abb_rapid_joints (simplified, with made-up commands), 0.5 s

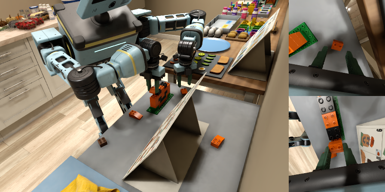R joints 118 1 -84 100 -93 97 -13, 394 82 129, 1 0 -100, 93 37 1, 31. L joints 125 71 -104 132 83 -81 -138, 383 303 62, 0 0 -100, 34 94 0, 48. Torso joints 329. Base. Camera 1032 -372 652, -69 43 -58, 58 81 -8
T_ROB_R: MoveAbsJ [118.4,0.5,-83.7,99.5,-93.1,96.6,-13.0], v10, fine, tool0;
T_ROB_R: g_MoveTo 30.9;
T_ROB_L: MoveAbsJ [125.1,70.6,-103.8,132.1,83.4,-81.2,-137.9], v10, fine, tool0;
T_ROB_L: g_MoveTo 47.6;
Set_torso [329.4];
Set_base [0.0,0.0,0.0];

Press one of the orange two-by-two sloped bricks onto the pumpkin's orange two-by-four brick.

T_ROB_R: MoveAbsJ [117.2,1.0,-84.9,99.7,-94.5,95.5,-13.3], v30, fine, tool0;
T_ROB_R: g_MoveTo 0.0;
T_ROB_L: MoveAbsJ [125.1,70.6,-103.8,132.1,83.4,-81.2,-137.8], v10, fine, tool0;
Set_base [-0.1,0.2,0.0];
